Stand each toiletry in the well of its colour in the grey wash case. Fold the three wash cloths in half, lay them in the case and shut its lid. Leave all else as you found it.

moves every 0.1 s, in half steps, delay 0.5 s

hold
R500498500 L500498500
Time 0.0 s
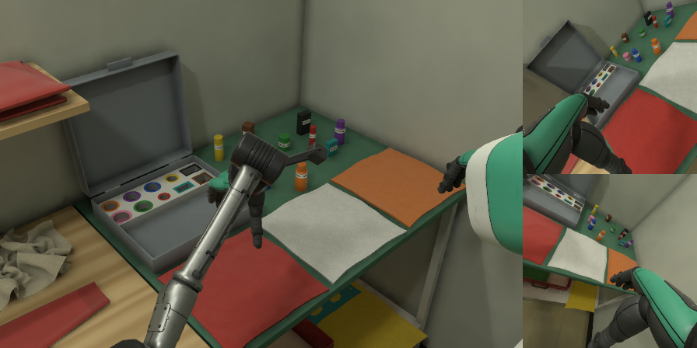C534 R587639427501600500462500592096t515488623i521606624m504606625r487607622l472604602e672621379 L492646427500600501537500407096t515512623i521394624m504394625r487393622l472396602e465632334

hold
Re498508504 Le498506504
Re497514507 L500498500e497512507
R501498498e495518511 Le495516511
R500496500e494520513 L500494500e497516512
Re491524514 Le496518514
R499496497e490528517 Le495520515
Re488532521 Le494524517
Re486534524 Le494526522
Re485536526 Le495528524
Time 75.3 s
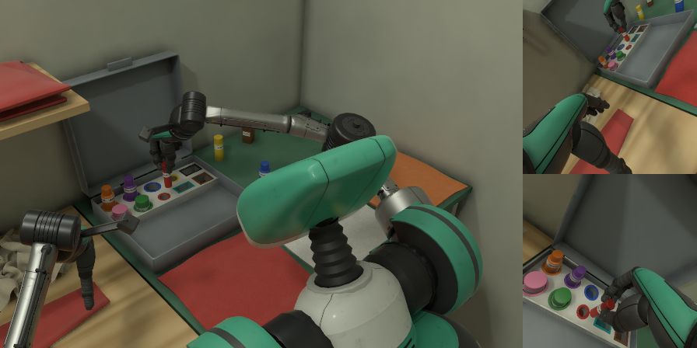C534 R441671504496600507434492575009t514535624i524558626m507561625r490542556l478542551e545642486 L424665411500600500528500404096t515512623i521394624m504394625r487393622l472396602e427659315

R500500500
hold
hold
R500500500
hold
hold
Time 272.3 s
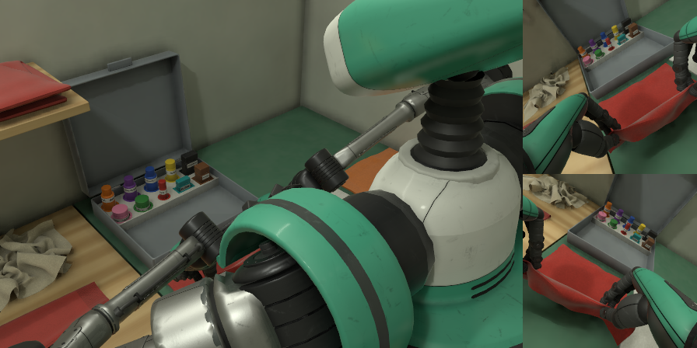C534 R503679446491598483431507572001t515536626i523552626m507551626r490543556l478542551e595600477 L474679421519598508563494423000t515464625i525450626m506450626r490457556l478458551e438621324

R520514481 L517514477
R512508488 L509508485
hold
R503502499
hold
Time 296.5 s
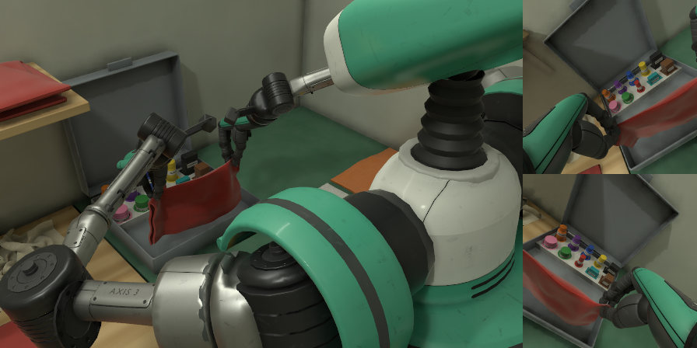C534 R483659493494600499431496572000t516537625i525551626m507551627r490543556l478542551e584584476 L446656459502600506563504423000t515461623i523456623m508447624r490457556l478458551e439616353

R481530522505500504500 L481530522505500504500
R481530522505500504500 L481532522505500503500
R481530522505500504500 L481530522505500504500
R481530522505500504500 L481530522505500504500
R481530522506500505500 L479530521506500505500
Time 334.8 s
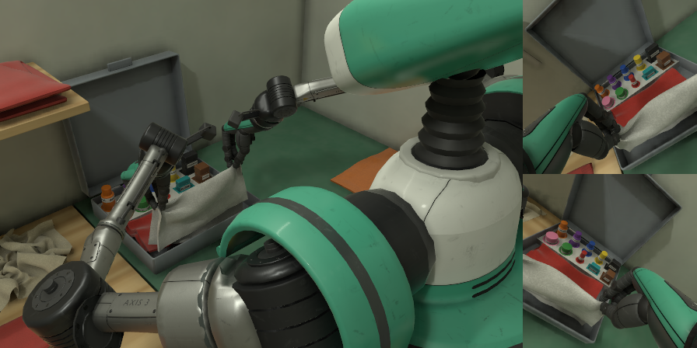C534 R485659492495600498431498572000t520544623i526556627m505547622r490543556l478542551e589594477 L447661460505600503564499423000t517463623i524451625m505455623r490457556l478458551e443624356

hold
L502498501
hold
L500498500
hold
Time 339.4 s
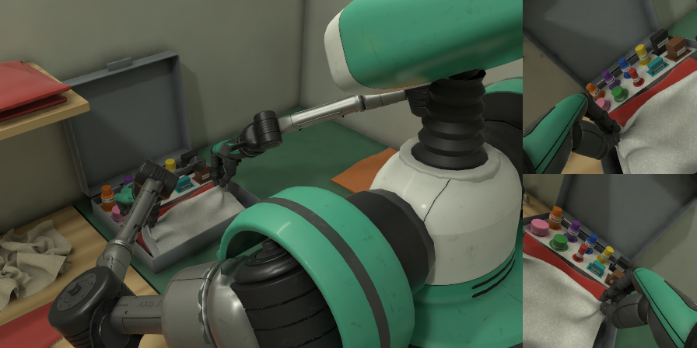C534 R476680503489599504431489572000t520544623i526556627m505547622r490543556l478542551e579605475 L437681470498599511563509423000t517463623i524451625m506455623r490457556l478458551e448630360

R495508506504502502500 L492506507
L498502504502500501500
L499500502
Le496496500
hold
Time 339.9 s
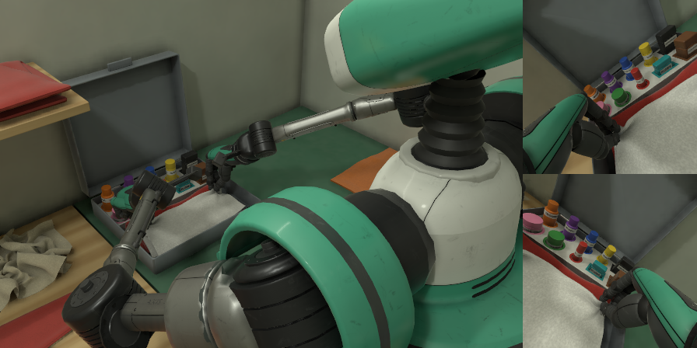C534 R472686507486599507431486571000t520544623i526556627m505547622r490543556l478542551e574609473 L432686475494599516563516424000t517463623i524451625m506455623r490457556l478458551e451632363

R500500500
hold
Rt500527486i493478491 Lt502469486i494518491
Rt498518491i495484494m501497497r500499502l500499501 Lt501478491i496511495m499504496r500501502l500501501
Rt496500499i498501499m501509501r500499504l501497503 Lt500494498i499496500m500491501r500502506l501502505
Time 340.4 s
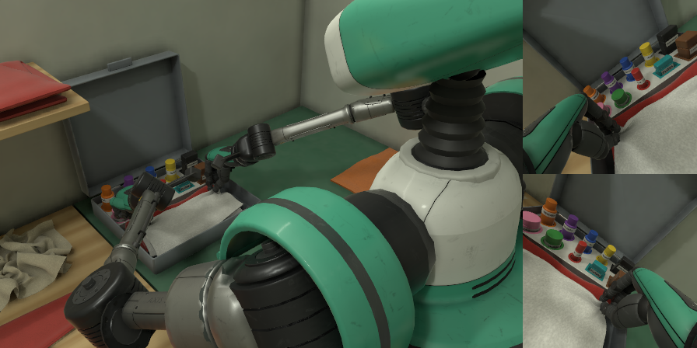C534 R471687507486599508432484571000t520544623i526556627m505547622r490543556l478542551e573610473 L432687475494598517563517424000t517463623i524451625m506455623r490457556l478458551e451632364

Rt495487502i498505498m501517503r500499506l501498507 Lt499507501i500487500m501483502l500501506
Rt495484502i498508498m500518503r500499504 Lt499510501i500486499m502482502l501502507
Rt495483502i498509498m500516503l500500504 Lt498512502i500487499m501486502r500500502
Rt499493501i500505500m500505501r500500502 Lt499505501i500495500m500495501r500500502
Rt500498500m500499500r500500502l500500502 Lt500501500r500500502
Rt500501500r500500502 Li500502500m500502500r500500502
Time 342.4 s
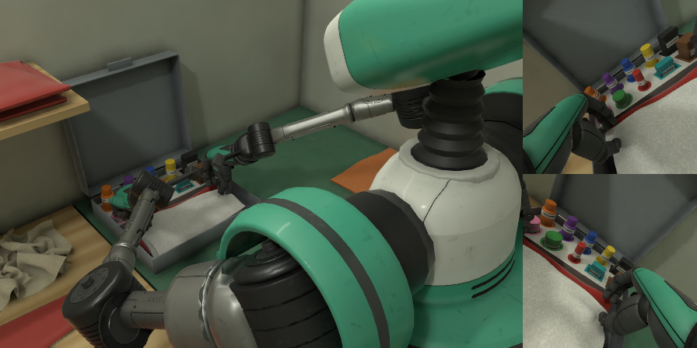C534 R471686507486599508432484571021t515529625i524565625m506565625r490540566l479539560e573610473 L432686475494598517563517424021t515471624i524435625m506435626r490460566l479461559e451631363

R500488500 L500488500
L500494500
hold
hold
hold
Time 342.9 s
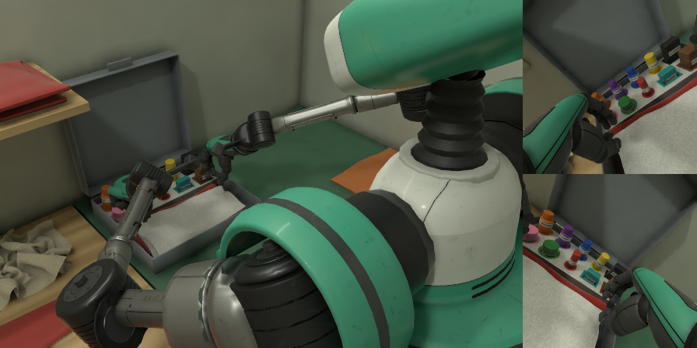C534 R471679508486599509432484571021t515529625i524565625m506565625r490540566l479539560e575606474 L432679475494598517563517424021t515471624i524435625m506435626r490460566l479461559e449630363

R507498499498498499500t500494500i500505500m500505500
R517496497t500491500i500508500m500509500
R532494497
R547494498499500497500
R567492498497500496500
R579490497498498495500
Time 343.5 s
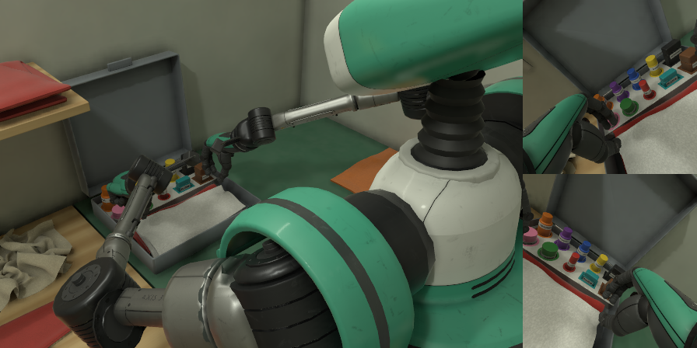C534 R471678508486599508432484571021t515529625i524565625m506565625r490540566l479539560e575606474 L432678475494598517563517424021t515471624i524435625m506435626r490460566l479461559e449629363

R587490499498498495500
R589490498496498494500
R591494499
R590498500495500496500
R590504502496500494500
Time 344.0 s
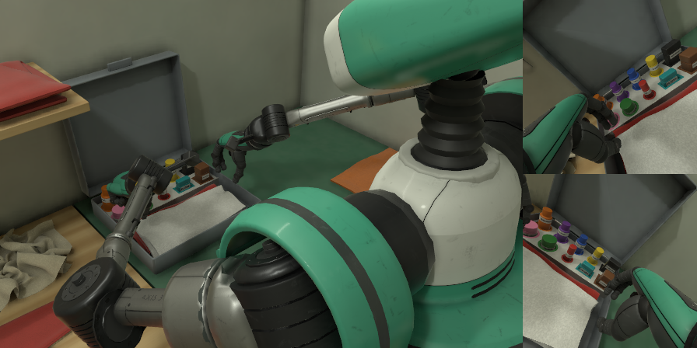C534 R481676507487599507431486571038t515520625i524573625m506574625r490540566l479539560e585604476 L432678475494598517563517424021t515471624i524435625m506435626r490460566l479461559e449629363

R590508505
R590512505498498495500
R590514505
R590514507497500496500
R590514507497502496500
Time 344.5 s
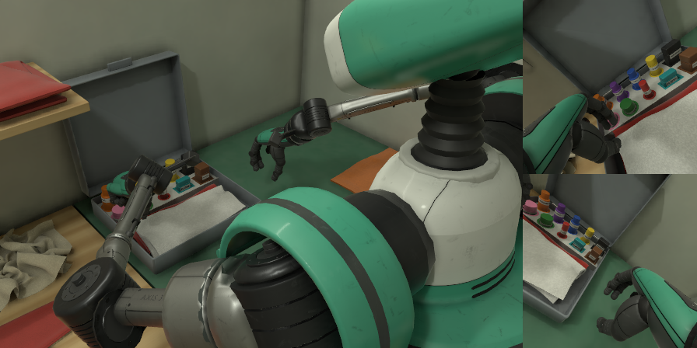C534 R504674506491599505430490571038t515520625i524573625m506574625r490540566l479539560e606600475 L432678475494598517563517424021t515471624i524435625m506435626r490460566l479461559e449629363

R590516507498500495500
R590516507
R589516509497500496500
R589514509497500496500
R588514506498500495500
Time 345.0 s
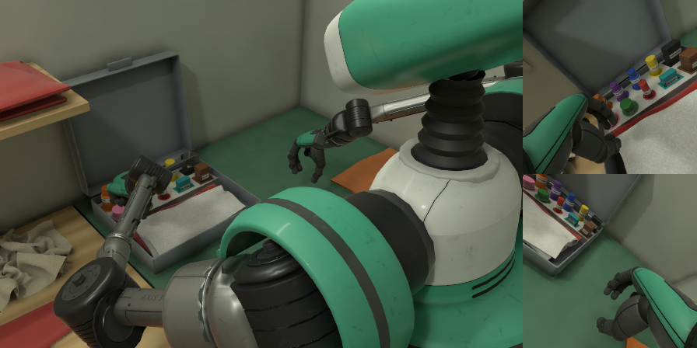C534 R528677507494600503429494570038t515520625i524573625m506574625r490540566l479539560e625599469 L432678475494598517563517424021t515471624i524435625m506435626r490460566l479461559e449629363

R588516506
R582524505499500497500
R573534505499500497500
R547544504
R521548503
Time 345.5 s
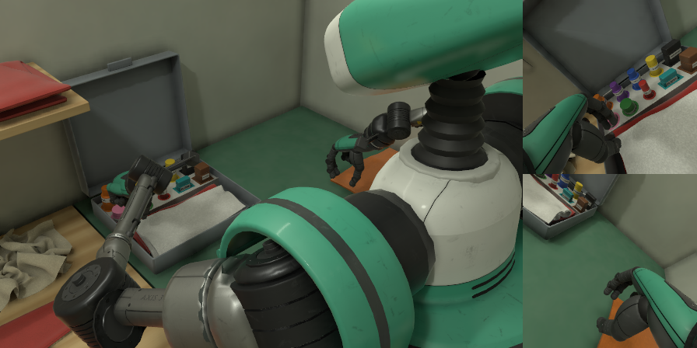C534 R551681509497600501429497571038t515520625i524573625m506574625r490540566l479539560e639598459 L432678475494598517563517424021t515471624i524435625m506435626r490460566l479461559e449629363

R504538502
R500524500
R501510498
R501504498
hold
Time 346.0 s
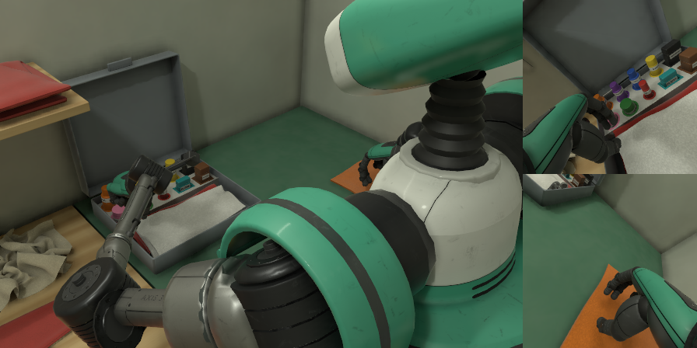C534 R570689510500600500429500571038t515520625i524573625m506574625r490540566l479539560e646597452 L432678475494598517563517424021t515471624i524435625m506435626r490460566l479461559e449629363

hold
R495504496m501499500
R491504491t501500500
R479504479
R468504469
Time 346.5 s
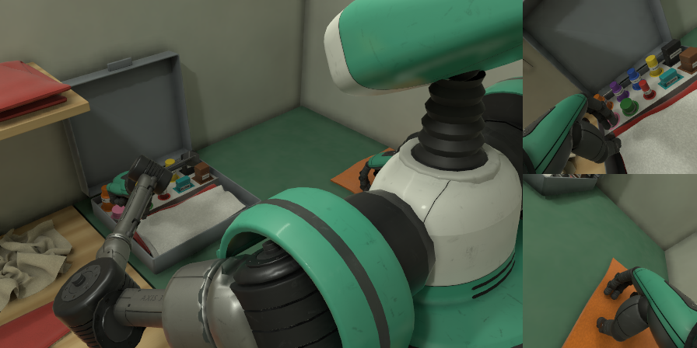C534 R570694510500600501429499571038t515520624i524573625m506574625r490540566l479539560e644598454 L432678475494598517563517424021t515471624i524435625m506435626r490460566l479461559e449629363

R458504463i500501500
R452504457t504500500
R451504455t505501500
R451504455t506501500m500501501
R451504455
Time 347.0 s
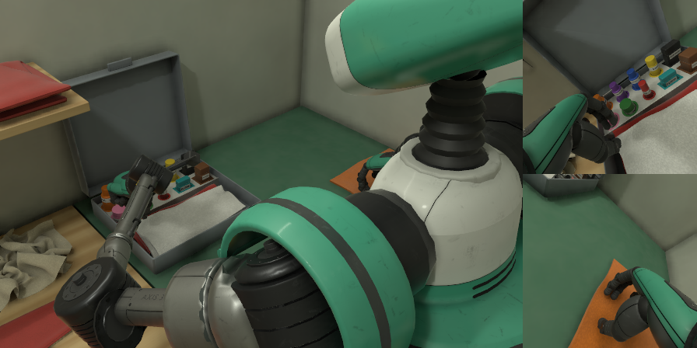C534 R568694508500600501429499571037t512520624i523573625m507573625r490540566l479539560e644598454 L432678476494598517563517424021t515471624i524435625m506435626r490460566l479461559e449629363

R451504455t506500501i501502501
R449504454m500502501e470504526
R449506454
R449506454i502502500
R451506453t506501500i502501500
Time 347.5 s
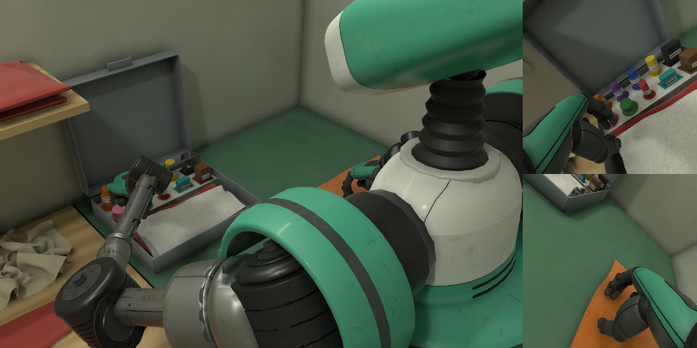C534 R557694499500600501429499571037t514520624i523573625m507572625r490540566l479539560e641599457 L432678475494598517563517424021t515471624i524435625m506435626r490460566l479461559e449629363

R450506452
R450506452m500501500
R450506452t507500500
R450506452
R450506452m501502500
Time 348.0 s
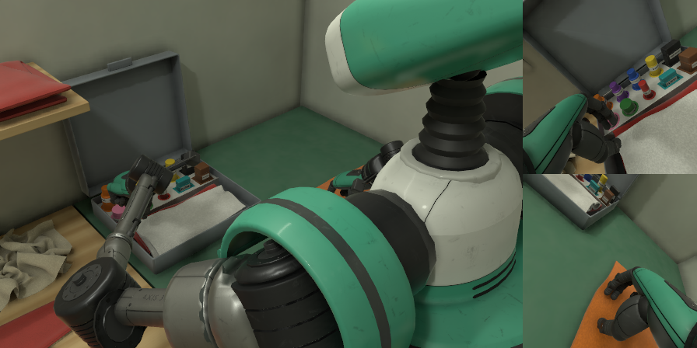C534 R546694489500600501429499571038t513520625i523573626m506573626r490540566l479539560e635600462 L432678475493598517563517424021t515471624i524435625m506435626r490460566l479461559e449629363

R451506453t507500500
R454506456i500501500
R461506462
R471506469
R480506477e473502510
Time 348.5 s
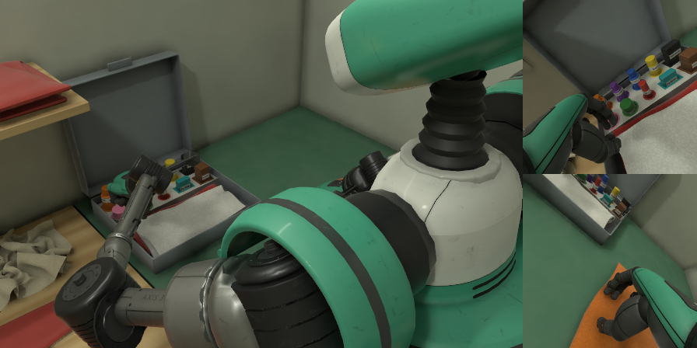C534 R534694479500600501429499571038t514521624i524573625m506573625r490540566l479539560e626603467 L432678475493598517563517424021t515471624i524435625m506435626r490460566l479461559e449629363

R487506485m500500501e481500507
hold
hold
hold
hold
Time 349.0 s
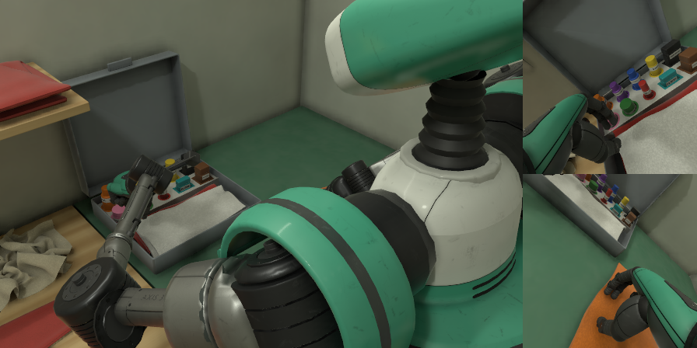C534 R526694471500600502429499571038t515521624i524573625m506574625r490540566l479539560e617606471 L432678475493598517563517424021t515471624i524435625m506435626r490460566l479461559e449629363

R498500495t506499500 L508498497t500506500i500494500m500494500
R498492495 L520496496498500499500t500508500i500492500m500491500
R501480498498500499500 L539494492496502498500
R505466503t501499501 L559488488495504497500t500504500e497498496
R517462515t496500500i500499500 L576486485495504497500e499500497
R529466523t494501500m500499499 L587484484495504497500e504502502
R538478531 L594490484493504497500e508508506
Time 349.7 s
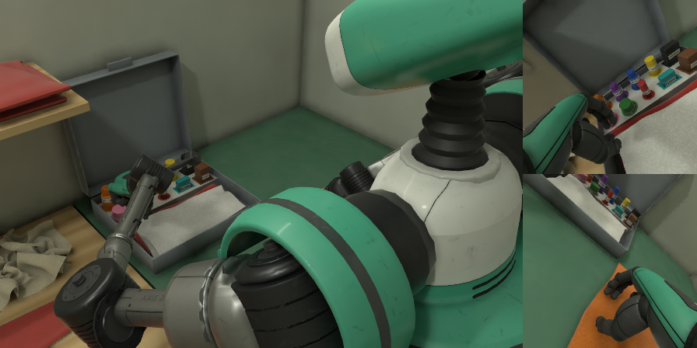C534 R525694471500600501429499571038t518521624i524574625m506574626r490540566l479539560e615605472 L433677475494598517563517424027t515474624i524432625m506432626r490460566l479461559e449629362

R542490533 L594492489493504497500e511508514
R543498536500502500500 L594498493493504497500
R545498536 L592502497495504497500
R545498536 L593508500496502498500
R546498535 L592512501496502500500
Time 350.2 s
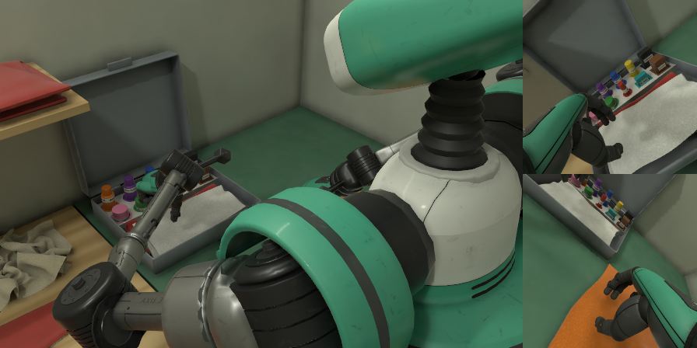C534 R529686474500600501429500571038t516520624i524573625m506573625r490540566l479539560e621602470 L451674471496599513561513422038t515479624i524427625m506426626r490460566l479461559e449630361

R543498536 L593514504496502500500
R545498536 L592514506496502498500e537510535
R545498536 L593516504496502498500e538508536
R544498534 L590514505497504501500
R544498534500502500500 L593516504497504501500
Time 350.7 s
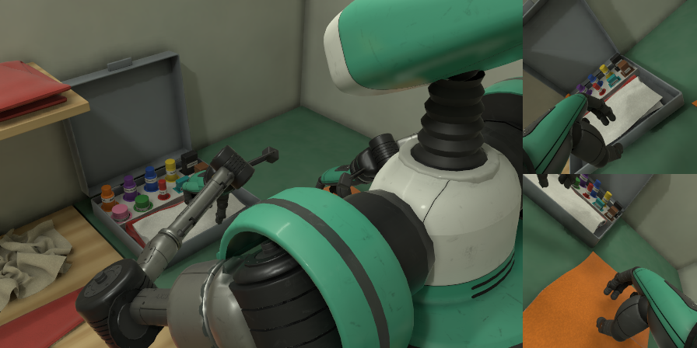C534 R540686483500600500430500571037t515520624i524573625m506573625r490540566l479539560e633600463 L475675470498600508559508420038t515480624i524427625m506426626r490460566l479461559e454633366

R544498534 L593516504496502498500
R543498536 L593516504496502498500
R543500536 L589518504e548496538
R538504531 L575526504e537486535
R531510523 L556532504498502499500e533492524
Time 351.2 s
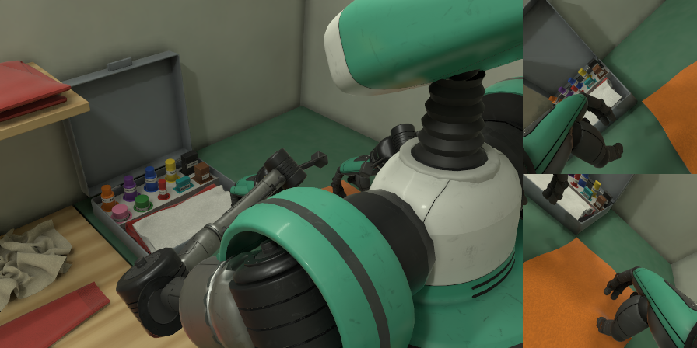C534 R551685492500600500430500571037t515520624i524573625m506573625r490540566l479539560e642598456 L499679471498600505557505418038t515480624i524427625m506426626r490460566l479461559e464636376

R519512516 L530532501498502499500
R508512506 L512524499
R500508500 L503512499
L500504500
hold
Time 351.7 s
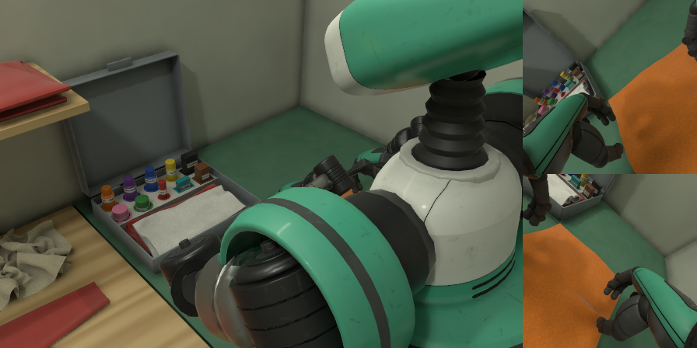C534 R562686500500600500430500572037t515520624i524573625m506573625r490540566l479539560e647597451 L521685471499600503556503417038t515480624i524427625m506426626r490460566l479461559e477637384

hold
R500502500t500502500i500499500 L500502500
R500504500t500508499i499496499m500497499r500501499l500500498 L500504500
R500510500t500502500i499498500m500499500r500501500l500500499 L501508498
R501516498t500507499i499496500m500496500r500500499l500500499 L501510498
R499520497t500497501i500501501m500500501r500500501l500500501 L498514499
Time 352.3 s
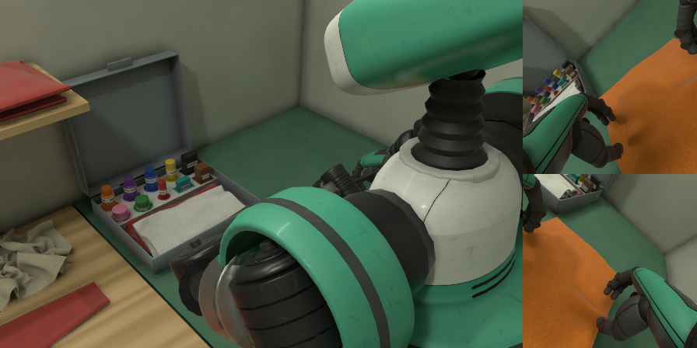C534 R564688502500600500430500572037t515520624i524573625m506573625r490540566l479539560e647597451 L524689472499600502555503417038t515480624i524427625m506426626r490460566l479461559e480638385

R498520499 L498514499
R498520499i501502500 L498514499
R500518500t500498500 L500512500
R500512500 L501510498
R500508500 L501508498
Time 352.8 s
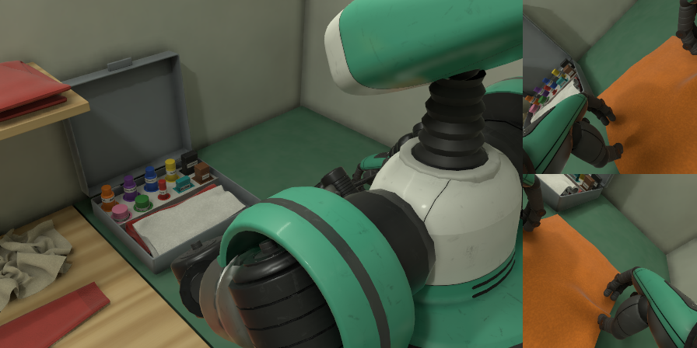C534 R564691502500600500431500572028t515526624i523570625m506570625r490540565l478539559e646597452 L524691471499600502555503417038t515480624i524427625m506426626r490460566l479461559e481639385

hold
Rm500501500
hold
Lm500501499
Rt500503500i500498500m500498501 Lt500497500i500502500m500503499
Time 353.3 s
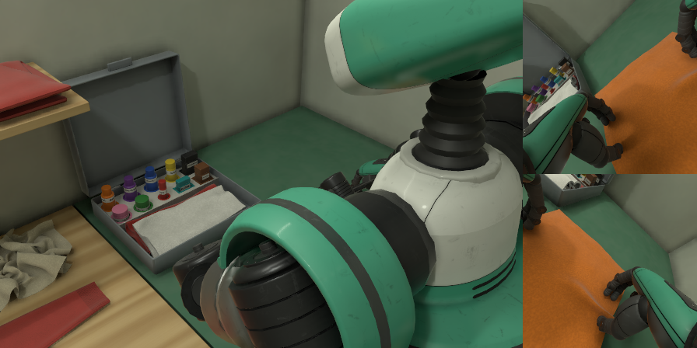C534 R564694502500600501431500572033t515522625i524571625m506571625r490541566l478539560e644598454 L524694471499600503555503417038t515479624i524427625m506426625r490460566l479461559e481639385

Rt500505500i500495500m500496500 Lt500495500i500504500m500505500
Rm500496500 Lt500496500
Rt500506500i500495500m500495500 Lt500496500i500505500m500504500
Rt500502500i500494500m500495500 Lt501495500i500505500m500505500
Ri500494500m500495500 Li500505500m500506500
R503508499i500493499m500494499 Lt501499500i500506500
Ri500493499m500494499 Li500506500m500506500
Ri500493499m500494499 Li500507500m500506500
